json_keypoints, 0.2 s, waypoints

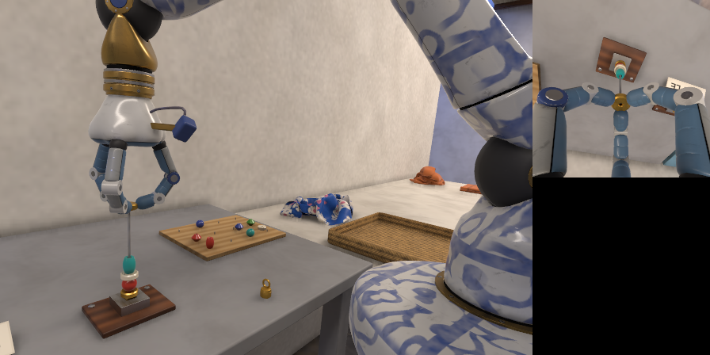R 372 390 147, 0 1 -100, 0 100 1, 17, tips 0 -17 131, 14 8 131, -15 8 131. Base. Camera -72 486 272, 80 -58 -16, -57 -82 7
{"arm": {"points": [371.5, 388.9, 266.9, 371.7, 372.0, 146.7, 371.9, 408.9, 147.1], "thumb": [0.0, -16.9, 131.3], "index": [14.1, 7.6, 131.1], "middle": [-14.5, 7.9, 131.4]}, "base": [0.0, 0.0, 0.000]}

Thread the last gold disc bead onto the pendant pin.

{"arm": {"points": [372.2, 388.6, 242.8, 372.5, 379.1, 122.7, 372.6, 401.1, 123.0], "thumb": [0.0, -9.5, 126.9], "index": [4.0, 2.5, 124.1], "middle": [-3.5, 1.8, 124.2]}, "base": [0.1, -0.1, 0.000]}
